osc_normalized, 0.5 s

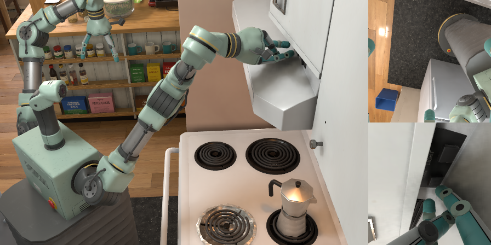R 467 -567 1648, 88 -41 -24, -8 38 -92, 29, tips 0 34 130, 11 12 155, -15 8 155. L 407 216 1388, 0 0 -100, 0 -100 0, 142, tips 0 82 147, 71 -41 147, -71 -41 147. Camera -371 -1076 2160, 53 58 -62, 71 -71 -6

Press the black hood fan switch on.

[-0.037, 0.037, 0.008, 0.000, 0.000, 0.000, 0.58, 0.000, 0.000, 0.000, 0.000, 0.000, 0.000, 0.000, 0.000, 0.000, -0.005, 0.004, 0.001, 0.000, 0.000, 0.000, -1.00, 0.000, 0.000, 0.000, 0.000, 0.000, 0.000, 0.000, 0.000, 0.000]
